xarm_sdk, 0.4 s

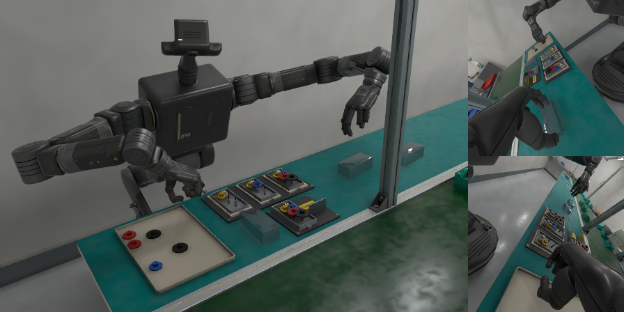R 450 -200 50, 0 1 -100, 12 99 1, 7, tips 17 31 106, 18 63 108, 6 44 74, -10 40 66, -21 39 59. L 502 380 122, 0 0 -100, -17 99 0, 59, tips 15 -10 125, 24 -84 125, 6 -84 125, -10 -40 66, -21 -39 60. Base. Camera 1400 -604 661, -78 46 -43, 54 84 -7
right.set_servo_cartesian([449.8, -200.1, 49.6, 179.6, 0.2, 172.9])
right.set_gripper_position(62)
right.move_thumb(17.3, 31.3, 106.2)
right.move_index(18.0, 62.9, 107.6)
right.move_middle(6.1, 43.8, 74.0)
right.move_ring(-9.7, 40.3, 66.1)
right.move_little(-21.4, 39.2, 59.2)
left.set_servo_cartesian([502.1, 379.8, 122.2, -179.7, 0.0, -170.3])
left.set_gripper_position(526)
left.move_thumb(15.2, -9.8, 124.6)
left.move_index(23.8, -84.3, 125.3)
left.move_middle(6.2, -84.2, 125.5)
left.move_ring(-9.6, -40.3, 66.0)
left.move_little(-21.2, -39.0, 59.8)
base.move(0.0, 0.0, 0.0)

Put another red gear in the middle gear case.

right.set_servo_cartesian([443.4, -301.6, 48.7, 180.2, -0.1, 164.5])
right.set_gripper_position(58)
right.move_thumb(17.2, 31.4, 106.1)
right.move_index(18.0, 62.7, 107.5)
right.move_middle(6.1, 43.9, 74.3)
right.move_ring(-9.8, 40.0, 65.3)
right.move_little(-21.3, 39.2, 58.7)
left.set_servo_cartesian([501.6, 379.8, 121.2, -179.8, 0.0, -170.3])
left.set_gripper_position(529)
left.move_thumb(15.4, -9.3, 124.6)
left.move_index(23.7, -83.7, 125.3)
left.move_middle(6.2, -83.9, 125.4)
left.move_little(-20.8, -38.9, 59.6)
base.move(-0.1, 0.0, 0.0)
